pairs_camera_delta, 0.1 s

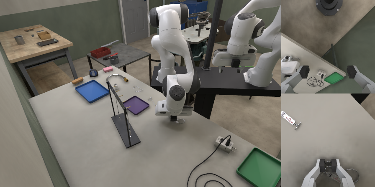R 186 130 957, 9 48 87, 99 0 -11, 13. L 496 -128 902, 6 80 59, 99 4 -16, 80. Camera 696, -6 -80 -59

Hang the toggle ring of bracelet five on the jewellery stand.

R: position x=+0 y=-1 z=-1 rotation rx=+0.1 ry=+0.1 rz=-0.1 grip=-4 | L: position x=+0 y=+0 z=+0
